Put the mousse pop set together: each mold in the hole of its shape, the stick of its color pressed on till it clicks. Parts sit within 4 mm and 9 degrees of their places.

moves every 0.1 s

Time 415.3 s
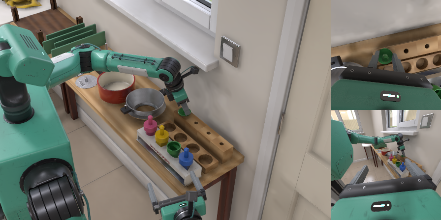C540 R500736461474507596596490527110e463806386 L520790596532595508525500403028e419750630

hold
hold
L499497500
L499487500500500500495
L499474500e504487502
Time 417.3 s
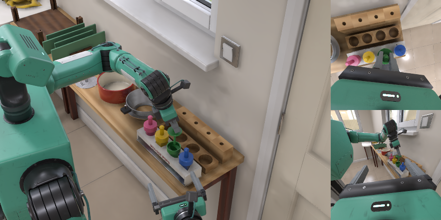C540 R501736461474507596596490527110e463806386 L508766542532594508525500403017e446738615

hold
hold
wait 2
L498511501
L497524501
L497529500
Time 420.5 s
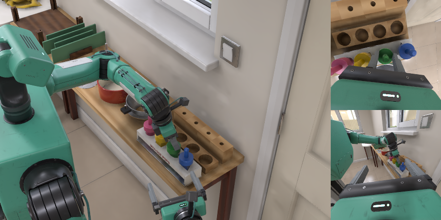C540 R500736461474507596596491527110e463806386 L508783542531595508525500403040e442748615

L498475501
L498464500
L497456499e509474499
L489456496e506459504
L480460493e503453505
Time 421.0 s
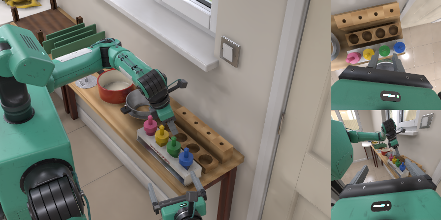C540 R501736461474507596596491527110e463806386 L505762541532595508525499403040e445735616

L474468490e501460503
L473477489e500467502
L479485492e499475500
L486491496e498483501
Re502501500 L493496498e499490500
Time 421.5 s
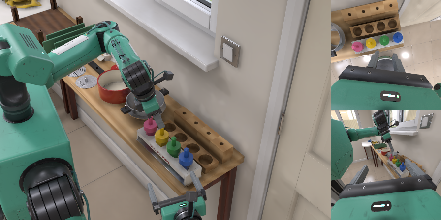C540 R500736461474507596596490527110e462805386 L494752537532595508525499403040e445718618

L497498499e500496499
Le500501500
hold
hold
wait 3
L499500500501500500500
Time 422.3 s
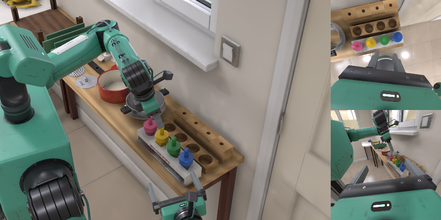C540 R500736461474507596596490527110e463806386 L494752537531595507525499403040e445717618

hold
hold
hold
hold
hold
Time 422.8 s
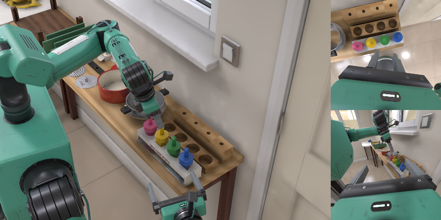C540 R500736461474507596596491527110e463806386 L494752536531595508525500403040e445717617

hold
hold
hold
hold
hold
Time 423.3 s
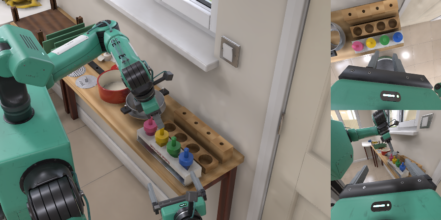C540 R500736461474507596596491527110e463806386 L494752536531595508525500403040e445717617

done
